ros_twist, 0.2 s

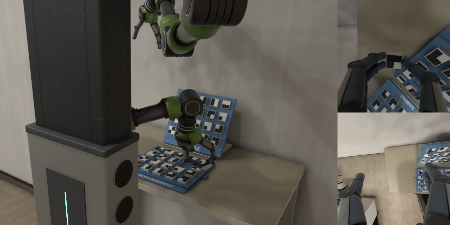R 619 330 456, 21 17 -96, -1 -98 -17, 126, tips 0 -75 145, 12 74 146, -12 74 146. L 355 -107 92, 36 -43 -83, -34 76 -55, 31, tips 0 25 145, 12 -24 147, -12 -23 146. Base. Camera -629 -540 632, 81 49 -32, 52 -85 3

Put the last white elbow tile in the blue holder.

right_twist: {linear: {x: 0.000, y: 0.000, z: 0.000}, angular: {x: 0.00, y: 0.00, z: 0.00}}
right_gripper: {position: 0.126}
right_thumb: {thumb_x: 0.000, thumb_y: 0.000, thumb_z: 0.000}
right_index: {index_x: 0.000, index_y: 0.000, index_z: 0.000}
right_middle: {middle_x: 0.000, middle_y: 0.000, middle_z: 0.000}
left_twist: {linear: {x: 0.044, y: 0.073, z: -0.001}, angular: {x: -0.51, y: 0.59, z: 1.39}}
left_gripper: {position: 0.017}
left_thumb: {thumb_x: 0.000, thumb_y: 0.000, thumb_z: 0.000}
left_index: {index_x: 0.000, index_y: 0.000, index_z: 0.000}
left_middle: {middle_x: 0.000, middle_y: 0.000, middle_z: 0.000}
cmd_vel: {linear: {x: 0.000, y: 0.000}, angular: {z: 0.00}}
